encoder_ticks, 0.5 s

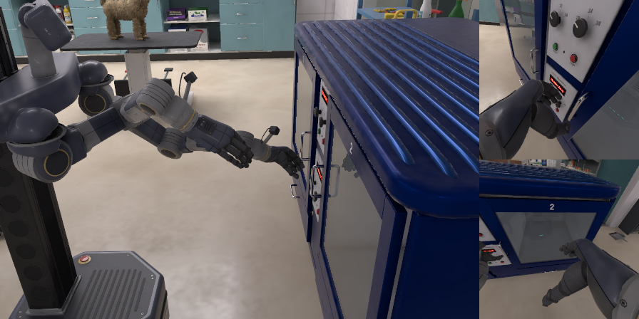R joints -57 94 61 110 -63 -90 -11, 519 -135 873, 24 45 -86, 89 -45 2, 96, tips 15 -12 123, 21 106 124, 4 106 125, -13 107 122, -28 104 102. L joints 11 52 -47 61 -12 -68 121, 742 165 645, 67 -25 -69, -35 -94 0, 52, tips 15 -14 124, 21 -80 125, 4 -80 126, -12 -81 122, -28 -83 109. Torso joints 285. Camera 558 -1093 1353, -1 89 -46, 100 0 -2
1400,3120,2741,3300,1330,1020,1925,96,15,-12,123,21,106,124,4,106,125,-13,107,122,-28,104,102,2172,2642,1515,2741,1914,1272,3420,52,15,-14,124,21,-80,125,4,-80,126,-12,-81,122,-28,-83,109,285

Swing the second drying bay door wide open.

1401,3119,2742,3301,1332,1020,1924,96,15,-12,123,21,106,124,4,106,125,-13,107,122,-28,104,102,2125,2687,1507,2617,1922,1327,3465,41,15,-19,124,21,-75,125,4,-74,125,-12,-76,122,-28,-78,109,286
